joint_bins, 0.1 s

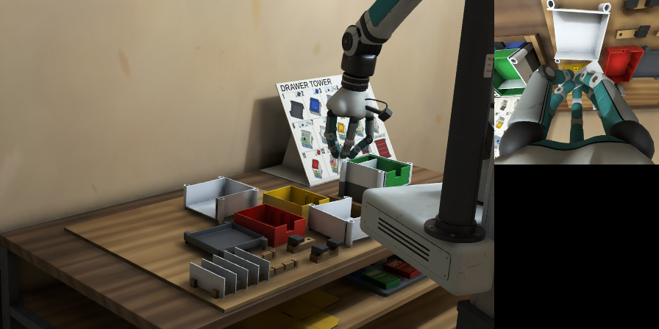R joints -3 15 116 3 43 -54, 546 40 998, 10 4 -99, 56 82 9, 15, tips 0 -20 146, 9 -4 146, 7 11 149, -7 11 149, -10 -4 147. Torso joints 685. Base. Camera -932 890 1447, 89 -37 -28, -37 -93 5

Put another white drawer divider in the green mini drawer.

136 132 121 128 129 135 0 128 128 128 128 128 128 128 128 128 128 128 128 128 128 128 128 128 128 128
